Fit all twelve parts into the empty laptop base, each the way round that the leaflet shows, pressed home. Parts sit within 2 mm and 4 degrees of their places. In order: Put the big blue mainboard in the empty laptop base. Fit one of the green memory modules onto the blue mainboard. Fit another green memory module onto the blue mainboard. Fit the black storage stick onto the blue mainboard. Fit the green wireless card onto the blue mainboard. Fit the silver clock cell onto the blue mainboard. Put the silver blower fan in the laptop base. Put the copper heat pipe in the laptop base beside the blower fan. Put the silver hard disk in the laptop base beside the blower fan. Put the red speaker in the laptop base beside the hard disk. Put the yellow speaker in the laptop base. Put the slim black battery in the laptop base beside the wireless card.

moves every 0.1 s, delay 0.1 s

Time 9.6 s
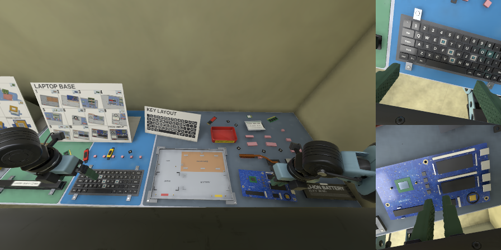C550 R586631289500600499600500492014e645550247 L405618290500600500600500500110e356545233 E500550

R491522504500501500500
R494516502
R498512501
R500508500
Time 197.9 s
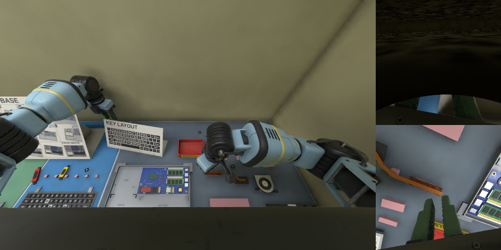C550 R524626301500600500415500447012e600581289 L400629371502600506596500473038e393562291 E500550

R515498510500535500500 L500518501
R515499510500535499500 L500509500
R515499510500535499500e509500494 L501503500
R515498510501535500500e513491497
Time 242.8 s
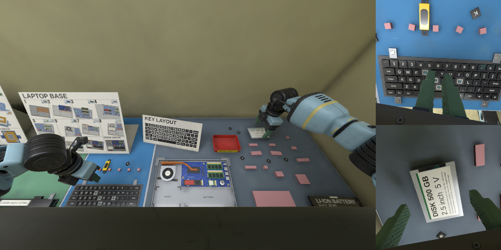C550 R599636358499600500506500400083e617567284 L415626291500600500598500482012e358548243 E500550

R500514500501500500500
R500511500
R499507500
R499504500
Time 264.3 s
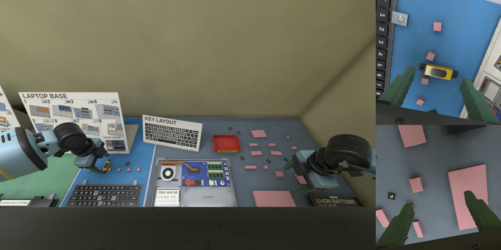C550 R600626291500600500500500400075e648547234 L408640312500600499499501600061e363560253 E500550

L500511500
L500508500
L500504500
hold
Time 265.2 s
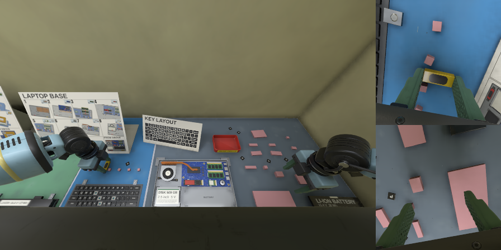C550 R600626291500600500500500400075e648547234 L408645312500600499499501600043e364562254 E500550

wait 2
L501492499
L504483498
L514475495500503500500
L526472491500507500500
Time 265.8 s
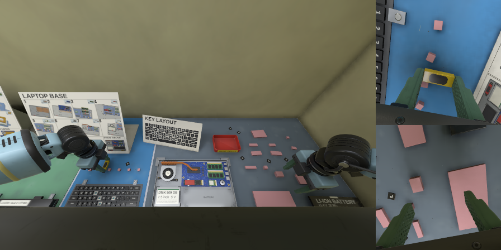C550 R600626291500600500500500400075e648547234 L409641311500600499499501600043e363561254 E500550

L539482487500512500500
L548494484500516500500e511508520
L551500482499518500500e515511525
L552500482499518500500e519515527
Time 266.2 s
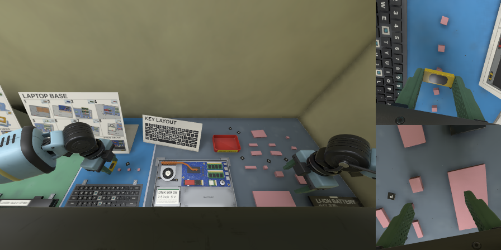C550 R600626291500600500500500400075e648547234 L427633305500600500520500598043e367563261 E500550

L552501482500519500500e523517529
L552501482500519500500e527518531
L552500482500518500500e531518532
L552500482500518500500e536518531
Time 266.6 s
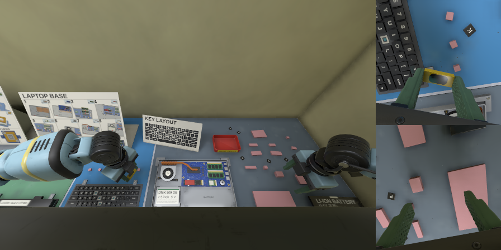C550 R600626291500600500500500400075e648547234 L448633297500600500544500590043e375568271 E500550

L551501482499519500500e540517531
L551501482499519500500e544516530
L551501482500518499500e548515527
L552500482500518499500e551513524
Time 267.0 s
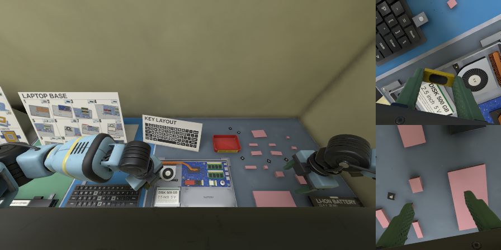C550 R600625291500600500500500400075e648547234 L470633289499600499567501574043e393576285 E500550

L552500482500518500500e555511521
L552500483500518500500e557508517
L552500483500519500500e557506513
L551500482500519499500e557505509
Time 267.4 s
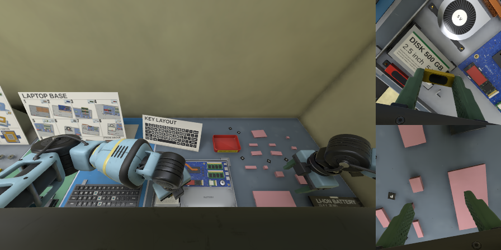C550 R600625291500600500500500400075e648547234 L494633281499600500585501552043e417581295 E500550

L551500482500518499500e557503505
L552500482500518500500e557500501
L552500482500518500500e556498497
L550502482500518499500e552498493
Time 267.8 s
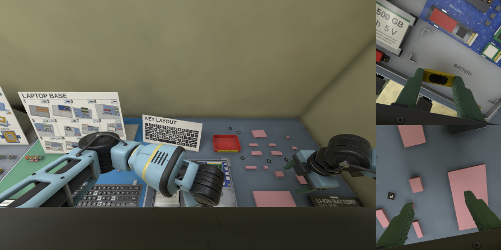C550 R600625291500600500500500400075e648547234 L520633271499600500597501523043e449582297 E500550

L543508485500515499500e543500491
L533513488500512499500
L519516493500507499500
L507516498
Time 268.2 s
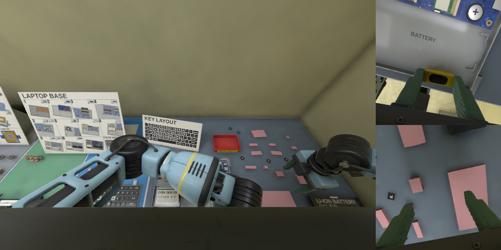C550 R600625291500600500500500400075e648547234 L535636265500600500600500503043e463582293 E500550

L501511500
L499504500500500500500
hold
hold
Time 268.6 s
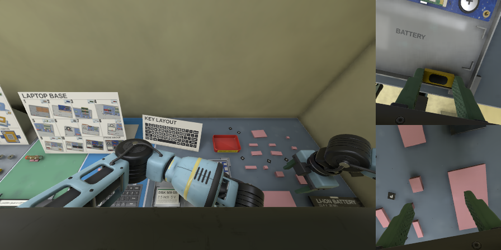C550 R600625291500600500500500400075e648547234 L537641265500600500600500501043e464584292 E500550

hold
L500500499499500500500
L499501498
L499503499
L500504500
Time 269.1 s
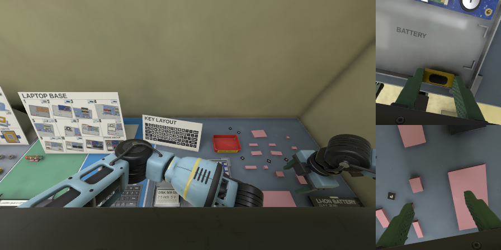C550 R600625291500600500500500400075e648547234 L537641264500600500600500501043e464584292 E500550

L500504500
L500503499
L500502500
L500501500
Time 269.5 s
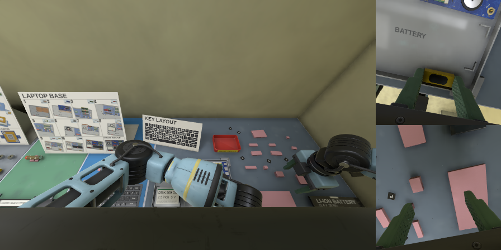C550 R600625291500600500500500400075e648547234 L537642264500600500600500501043e464585291 E500550

hold
hold
L500501500500500500510
L500501500500500500505
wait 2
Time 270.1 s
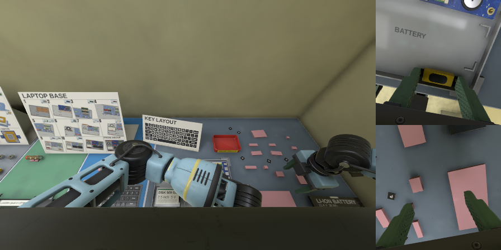C550 R600625291500600500500500400075e648547234 L537642264501600500600499501051e464585291 E500550

L500498500
L500492500
L500487500
L500485500
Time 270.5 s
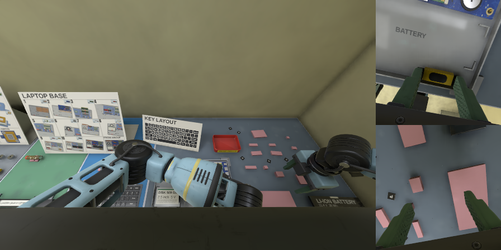C550 R600625291500600500500500400075e648547234 L537641264500600500600500501048e464584291 E500550

L500488500
L500494500
hold
hold
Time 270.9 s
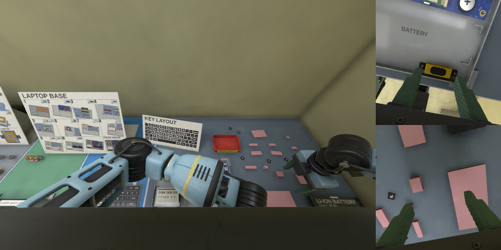C550 R600625291500600500500500400075e648547234 L537636264500600500600500501048e464583292 E500550

R507501497 L497495501
R515502494 L491490502e492493506
R526504489500501500500 L477490505e478493510
R537505484 L463493508e464496512
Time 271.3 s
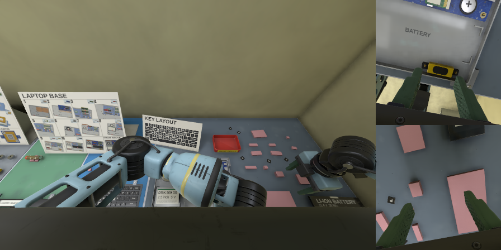C550 R603626289500600500500500400075e648545232 L535634265501600500600499501048e462581294 E500550

R543506481 L454495509e455497511
R546506480e498483469 L451495510e451496509
R547506480500501500500 L450495510e449494506
R546506481 L450496510e448492503
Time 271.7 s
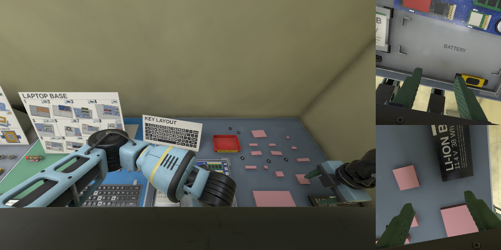C550 R621629282500600500500500400075e648537219 L516631269501600500600499501048e444580298 E500550

R544506481500501499500 L450496511e447490500
R539506483 L450496511e446489496
R526508489 L451495510e445487491
R514510494 L451495510e445485486
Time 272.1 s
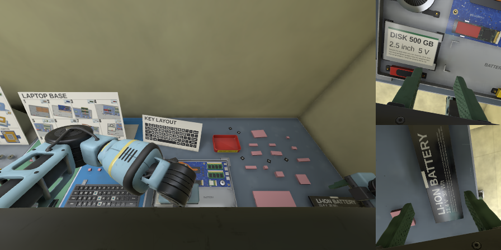C550 R642632273500600500498500400075e647532210 L491629274501600500600499500048e414574297 E500550

R505507498 L450496510e445484482
L450496510e445482477
L450496510499500500500e447481471
R500500500 L450496510e449480466
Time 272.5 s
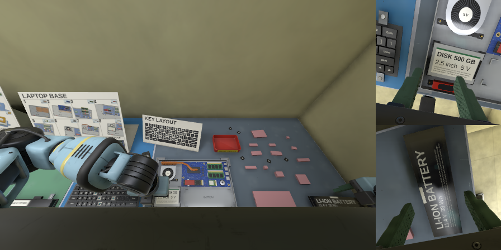C550 R644634272500600500498500400075e647532210 L472628278501600500600499500048e395568290 E500550

L450496510e453480462
L451495510e458479459
L451495509e463479456
L450496510
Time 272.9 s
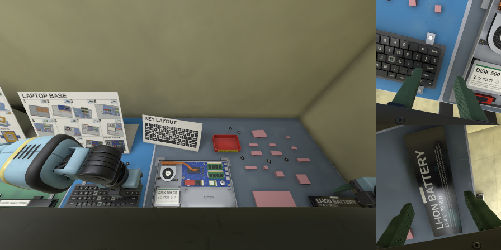C550 R644634272500600500498500400075e647532210 L450626283501600500600499500048e373559273 E500550

L450496510
L451496510
L454496510
L460497508
